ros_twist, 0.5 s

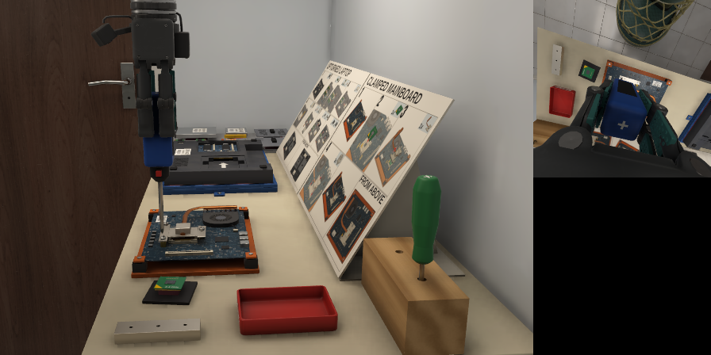R 528 79 224, -2 1 -100, -32 95 1, 42. Base. Camera 874 -703 365, -22 94 -26, 97 23 0

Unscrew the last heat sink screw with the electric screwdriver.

twist: {linear: {x: 0.001, y: 0.001, z: -0.031}, angular: {x: 0.00, y: 0.00, z: 0.00}}
gripper: {position: 0.036}
cmd_vel: {linear: {x: 0.000, y: 0.000}, angular: {z: 0.000}}
